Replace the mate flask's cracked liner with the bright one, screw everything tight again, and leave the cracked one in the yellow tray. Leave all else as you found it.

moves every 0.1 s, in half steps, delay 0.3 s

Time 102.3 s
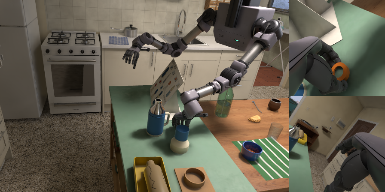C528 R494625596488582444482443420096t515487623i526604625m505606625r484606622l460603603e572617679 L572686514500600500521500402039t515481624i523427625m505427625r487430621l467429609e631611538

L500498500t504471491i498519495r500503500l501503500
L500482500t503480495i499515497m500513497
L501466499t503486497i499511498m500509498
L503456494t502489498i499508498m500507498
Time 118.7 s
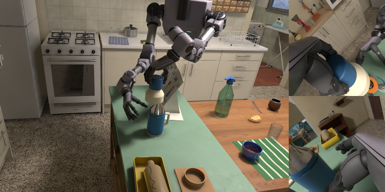C528 R514664518580542458453500411096t515487623i526604625m505606625r484606622l460603603e519623631 L528609503500600499600500499058t516490624i524417626m505416626r487423622l466423609e580593568

R537522481 L507554507
R529516484 L501562501
R517510492 L500562500
R506504497 L500548500
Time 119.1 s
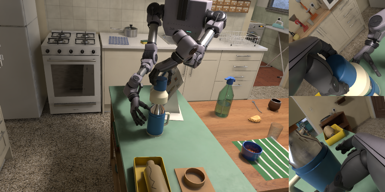C528 R523668513580542458453500412096t515487623i526604625m505606625r484606622l460603603e522619626 L532615508500600500600500499058t516490624i524417626m505416626r487423622l466423609e582601573

L500528500
hold
L500500500
hold
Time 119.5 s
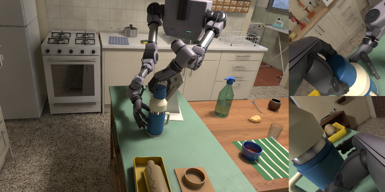C528 R525670512580542458453500412096t515487623i526604625m505606625r484606622l460603603e523618624 L532625509500600500600500499058t516490624i524417626m505416626r487423622l466423609e583604575

R500500500 Lt501476496
hold
hold
hold
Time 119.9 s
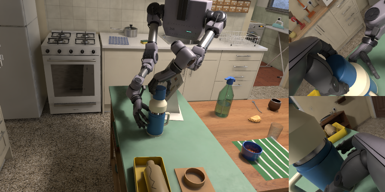C528 R525670512580542458453500412096t515487623i526604625m505606625r484606622l460603603e523618624 L532626509500600500600500499058t515490624i524417626m505416626r487423622l466423609e584604575

L500500500
L500502500t503477497i499514498
L500508500
L500514500t503478497
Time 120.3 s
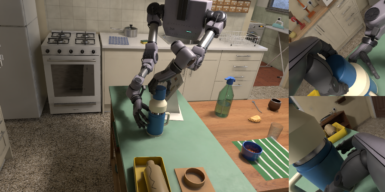C528 R525670512580542458453500412096t515487623i526604625m505606625r484606622l460603603e523618624 L532626509500600500600500499058t514489624i524417626m505416626r487423622l466423609e583604575

hold
hold
hold
hold
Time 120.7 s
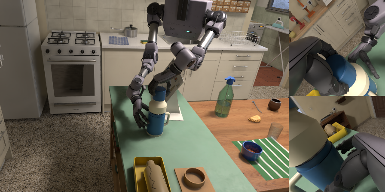C528 R525670512580542458453500412096t515487623i526604625m505606625r484606622l460603603e523618624 L532628509500600500600500499058t515490624i524417625m505416625r487423622l466423609e584605575

L499502499
L500504497
L500508497
L500512500
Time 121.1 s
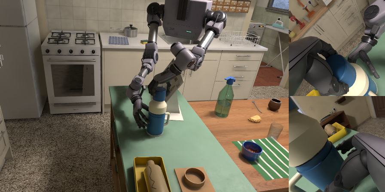C528 R525670512580542458453500412096t515487623i526604625m505606625r484606622l460603603e523618624 L532628508500600500600500499058t515490624i524417625m505416625r487423622l466423609e584605575

hold
L500504500
hold
hold
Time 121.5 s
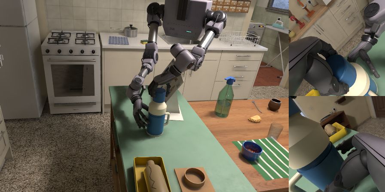C528 R525670512580542458453500412096t515487623i526604625m505606625r484606622l460603603e523618624 L532630508500600500600500499058t515490624i524417625m505416626r487423622l466423609e584605575

R520500489 L500502500
R539500479t500502501i500498501m500497501r500498500l500498501 L500504500
R534498481t500505501i499495500m500494500r500495500l501496502
Ri500496500
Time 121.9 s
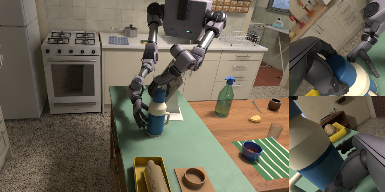C528 R526670511580542458453500412096t515487623i526604625m505606625r484606622l460603603e523618624 L531630508500600500600500499058t515490624i524417625m505416626r487423622l466423609e584605575

Rt500507501i500501500m500495500r500495500
Rt500502501m500494500r500495500
Rr500495500
Rt500515504i499486503m500497501r500495500l501498501 Lt501478497i499513499
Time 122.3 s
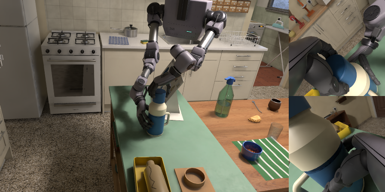C528 R530670509580542458453500412096t515490623i526603625m505601625r484601622l461599605e525616622 L532630508500600500600500499058t515490624i524417625m505416626r487423622l466423609e584605575

Rt500530504i498478504m500493501l501495503
R501500501t501543501i498473503m500489500
Ri498477502m500488499r500494501
Rm500488500r500493501 L500500500500502500500
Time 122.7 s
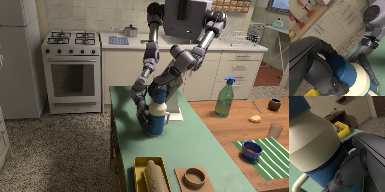C528 R530670509580542458453500412089t515495625i525600626m505598626r485596622l461597606e524616622 L532630508500600500600500499058t516490624i524417625m505416626r487423622l466423609e584606575

Rm500487500
L500500500500508500500
L500502500500544500500
L499502499500582500500
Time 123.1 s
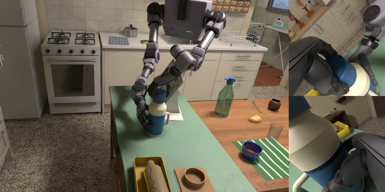C528 R530670509580542458453500412086t515497626i525599626m505598625r485595622l462594607e525616622 L532630508500600500600500498058t516490624i524417625m505416626r487423622l466423609e584605575

L499500499500586500500
L500500500501570501500
L499502501500556500500
L500502500500552500500m500508499
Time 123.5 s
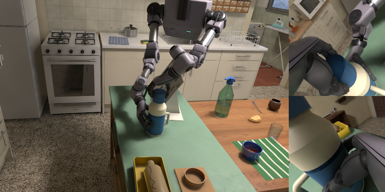C528 R530670509580542458453500412086t515497626i525599626m505598625r485595622l462594607e525616622 L532630508500600500590500456058t516490624i524417625m505416625r487423622l466423609e583595566

L499502501500540500500t500490500i500506500m500504500
L499502501500520500500t499500500i500500501m500500501
Lt500501500i500499500m500499500r500499500l500499500
hold
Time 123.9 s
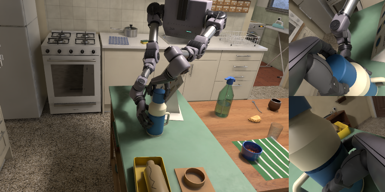C528 R530670509580542458453500412086t515497626i525599626m505598625r485595622l462594607e525616622 L532630508500600500569500427059t516490624i524417625m505416626r487423622l466423609e580577559

L499500501499486499500t499500500i500499500m500499500r500498500l500498500
Rt502537500i499478502 L499500501497468494500t499500500i500498500m500498500r500497500l499498500
L501502504496454493500t499505500i501495500m500495500r499494500l499495500
L500500503496450493500t500508500i501492500m500492500r499488500l498489500
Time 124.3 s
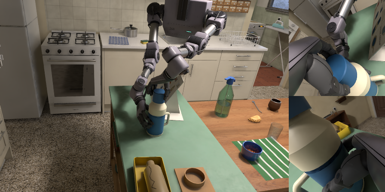C528 R530670509580542458453500412086t515497626i525599626m505598625r485595622l462594607e525616622 L531630508500600499569500428063t516493624i524415626m505415626r486422622l465422609e580578559

L499502501494442491500t500510500i501491500m500490500r499485500l497486498
L497502500495420486500t500505500m500494500
L497500500496402484500
L496500499499394482500
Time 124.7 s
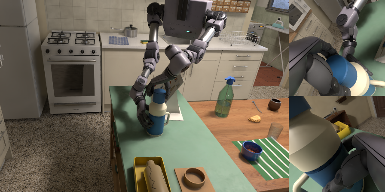C528 R530670509580542458453500412086t514497625i525598626m505598625r485595622l462594607e525616622 L531630508506600497590493457079t515501624i525407626m505407626r485410622l463410609e581593567

L497500497502392482500
L497500494505392482500
L500500494509390483500
L500500494510392485500
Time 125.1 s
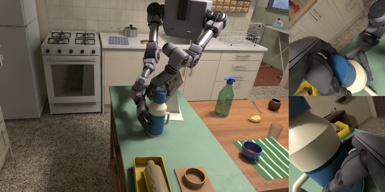C528 R530670509580543458453500412086t514497625i525598626m505598625r485595622l462594607e525616622 L531630508518598506594481527083t515502624i525405626m505404626r485405622l462406607e577602579

L503500494514392486500
L503500494516392490500
Rt503537501i499479502r500494500 L506500494516392493500
L506500497513392496500
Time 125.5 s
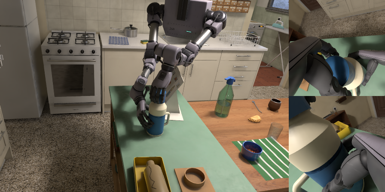C528 R530670509580543458453500412086t514497625i525598626m505597626r485595622l462594607e525616622 L531630508514595528546468583083t515502624i525405626m505404626r485405622l462406607e571600582

L507500499507390499500
Ri499479502r500493501 L507500502503390500500
L507500504500408500500t500497500i500502500m500502500r500503500l500502501
L503500503500446500500t500494500i500505500m500505500r500505500l501504502
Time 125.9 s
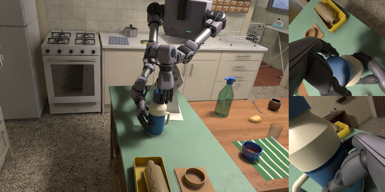C528 R530670509580543458453500412086t515496625i525598626m505597626r485595622l462594607e525616622 L532630507489592539475460588083t515502624i525405626m505404626r485405622l462406607e569595580

Ri499479502r499494500 Li499508500m500508500
Lt500495500i500504500m500504500r500505500l501504501
Lt500495500i500499500m500500499r500505500l501504501
Rt503537501i499479502r499493501 L500500500500500500500t500489500i500505500m500502499r500505500l501504501
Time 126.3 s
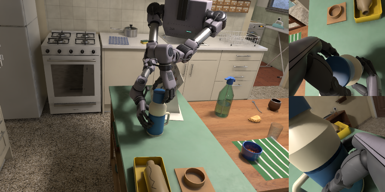C528 R530670509580543458453500412086t515496625i525598626m505597626r485595622l462594607e525616622 L532630508473591531441459570073t515497624i524409626m505409626r485409622l463410609e569595580

Ri499479502r499493501 Lt501474498i499514500m500508499
Ri499479502r499493501 Lt502461494i498523499m500513499
Ri499480502m499488500r499494501 Lm500513499
Ri499480502r499494501 L499500499501518501500t503465493i498524498m500516498r500502500l500502500
